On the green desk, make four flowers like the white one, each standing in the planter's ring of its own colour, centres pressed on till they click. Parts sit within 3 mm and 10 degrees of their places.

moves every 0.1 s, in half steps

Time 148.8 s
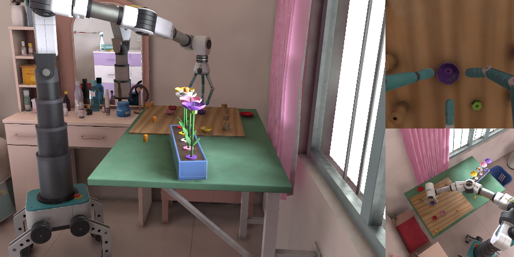C517 R511600707500600500422500563059t500464699i531518700m469518699e447501645

R502526494500484500500
R502542494500482500500
R500548496500484500500t500502500i499499500m501499500
R498544498t500504499i494497498m505497499
R496538498t500501500i499499500m501499500
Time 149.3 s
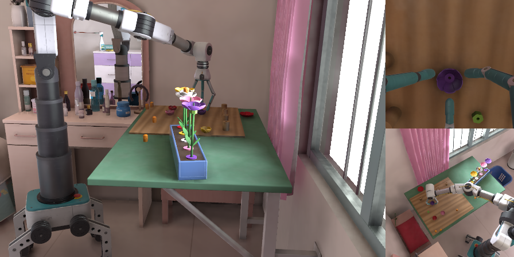C517 R512608706500600500417499555053t500467699i528516699m472516699e444506648

R496524500
hold
R496504498
Rt500502500i497499500m502499500
Rt500505500i495498500m504498500
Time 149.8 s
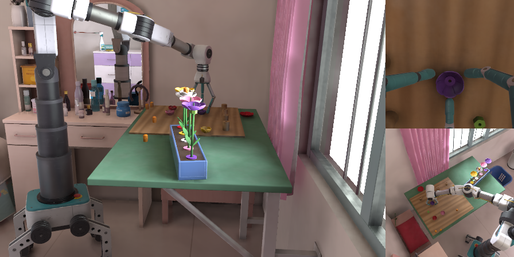C517 R512611706500600500417500555053t500467699i528516700m471516699e443508650

Rm504498500
Rt500505500i495497500m504498500
Rt500505500m504498500
Rt500503500i496497499
Rt500505498i493495497m507496498
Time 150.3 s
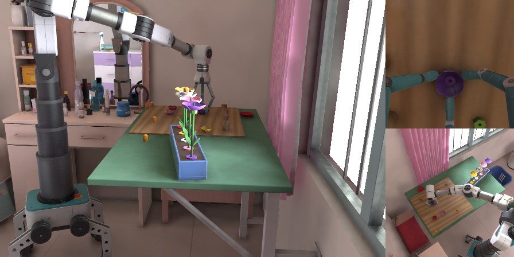C517 R512611706500600500417500555044t500472700i524514700m475514700e443508650

Rt500504499
Rt500506499i492496498m508495498
hold
Ri492497499
hold
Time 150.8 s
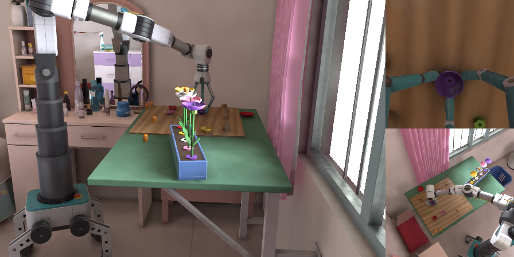C517 R512611706500600500417500555042t500473699i523513699m476514699e443508650

hold
R496476500t500504499i493497499m506496499e506484496
R496452496i494497499m505496499e516468475
R492418479500502498500t500503499i495498499m505497499e535444431
R488394453500504500500i496498499m505497499e540430395
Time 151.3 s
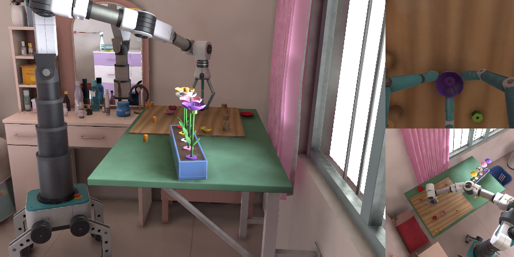C517 R512604705501600500417500555042t500473699i523514700m475514700e446504646

R486382417500508500500t500502500e542422365
R488382387500510502500m504498499
R488390365500512502500
R491400352500514502500i497498499
R492408344498514502500e491446346
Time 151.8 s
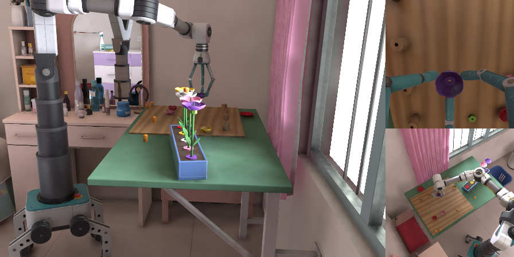C517 R511583682501600500421500561043t500472700i523514700m475514700e451490616

R492416340498514502500i497499499e483452357
R492422336498514502500e474452362
R492426336498516502500
R494430334498516500500
R494434332498516500500
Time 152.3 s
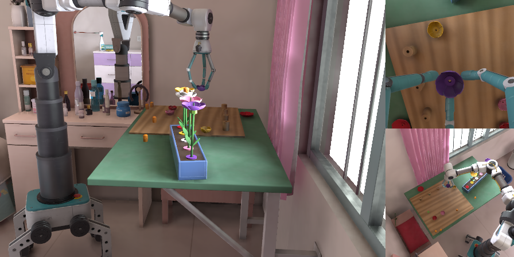C517 R510569650501600500428501569043t500472700i523514700m475514700e446481588

R496438332498516500500
R495440330498516502500
R495442330498516502500
R495444328498516502500e439482410
R493448328498516500500
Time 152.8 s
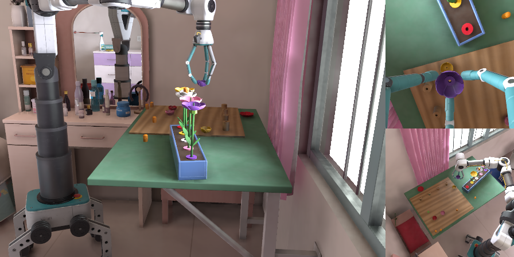C517 R510558617500600499435501576043t500472700i523514700m475514700e435478567

R493450328498516500500
R491452328496516500500
R493454326496516500500
R491458324496516500500
R491460324498516500500e448498452
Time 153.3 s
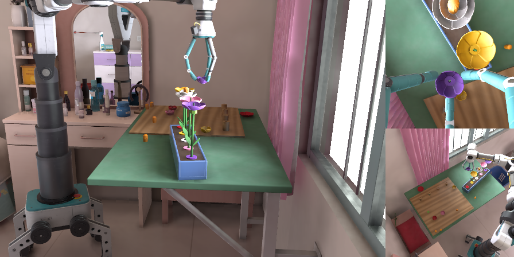C517 R509550584500600498444502583043t500472700i523514700m475514700e423477552

R491466324498516500500e455498459
R489468324498516500500e461498467
R489474324498516500500
R487480322498516498500
R483490323498516498500
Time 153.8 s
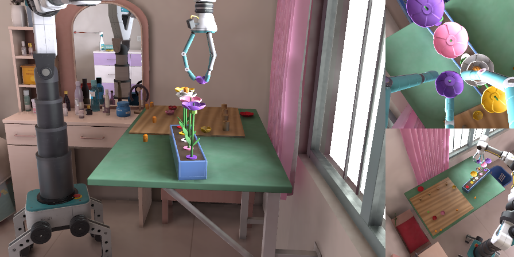C517 R507545549500600498453502588043t500472700i523514700m475514700e415477545

R479500329496516498500
R475514347496514500500
R473528374496512500500
R473538412498508500500
R476538448
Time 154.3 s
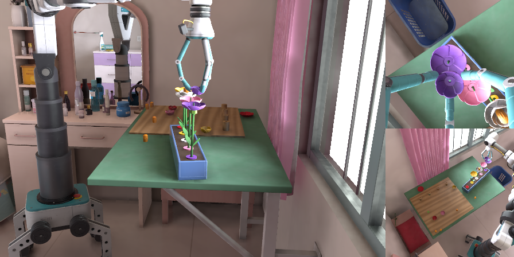C517 R503549523499600497460502592043t500472700i523514700m475514700e412479543

R482526475
R487514493498502498500
hold
hold
R496498502
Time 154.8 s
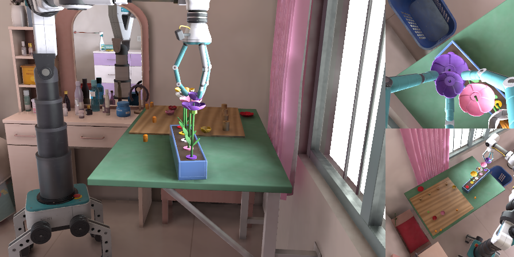C517 R502553521500600496461504592043t500472700i523514700m475514700e410480541

hold
hold
R496496502
hold
R496496504
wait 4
R489498493
R483502485
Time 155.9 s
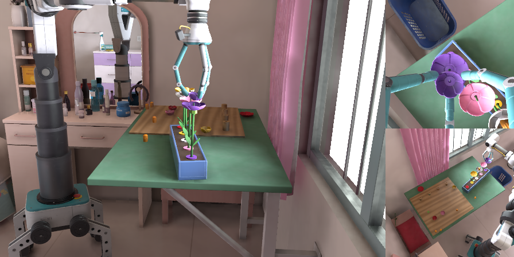C517 R502553521500600496461504592043t500472700i523514700m475514700e410480541

R483508485
R487512491
R492514499
R496512502
R496508502
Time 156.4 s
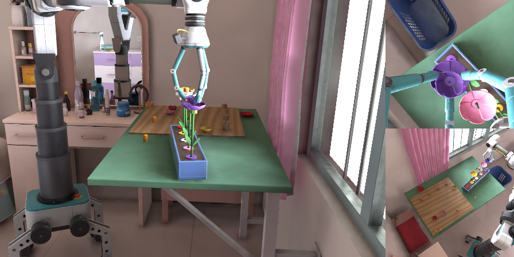C517 R500555519500600496461504592043t500472700i523514700m475514700e408480540

hold
hold
hold
hold
R496502502t500507498i491495498m509495497
R496508502t500512496i484491495m516490495
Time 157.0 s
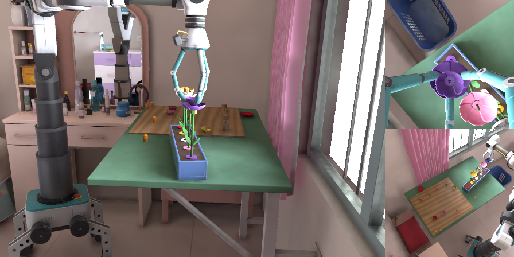C517 R500556519500600496461504592042t500473700i523514700m476514699e408480540

R496510502t500517495i478487493m522487493
R496510502t500512497i483491495m516490495
Rt500503500i495497499m505497499
Rt500499500i501501500m499500500
Rt500498500i502501500m498501500
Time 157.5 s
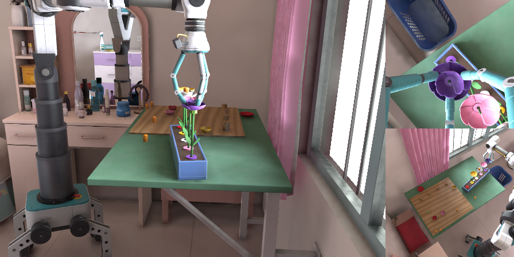C517 R500558519500600496461504592042t500473699i524514700m476514699e409481541

Rt500498500i502501500m498501500
Rt500497500i502501500m498501500
Rt500494500i505503500m495503500
Rt500492500i507504500m493504500
Rt500493500i507504500
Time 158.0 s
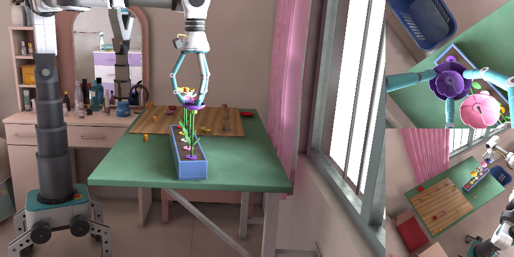C517 R500558519500600496461504592053t500466699i528517699m472517699e409481541

Ri506503500m494502500
R494496502i502501500m498501500
R494492502m499500500
R494488502
R496484502
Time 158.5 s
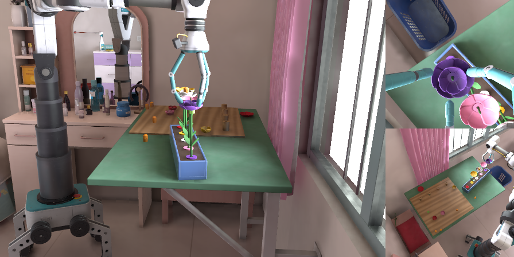C517 R500558519500600496461504592063t500462699i533519699m467519699e408481540

R496484502
hold
hold
hold
hold
R496476504
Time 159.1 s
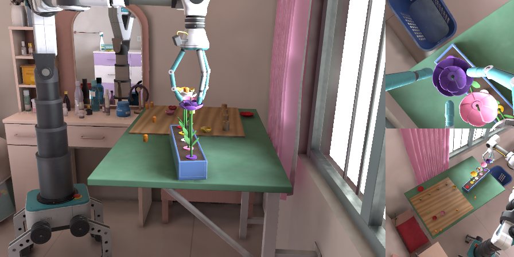C517 R500556519500600496461504592063t500462699i533519699m467519699e408481540

R495456510
R491436537
R485428569500502500500
R480436612
R477450644502504500500
